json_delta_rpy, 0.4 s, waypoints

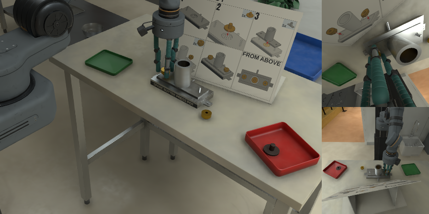R 620 -9 50, -1 0 -100, 31 -95 0, 37. Base. Camera -226 -688 722, 61 50 -61, 66 -75 4

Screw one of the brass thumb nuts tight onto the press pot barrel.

{"arm": {"position": {"x": 0.1, "y": -0.4, "z": -0.1}, "rotation": {"roll": 0.7, "pitch": -0.1, "yaw": 55.0}}}
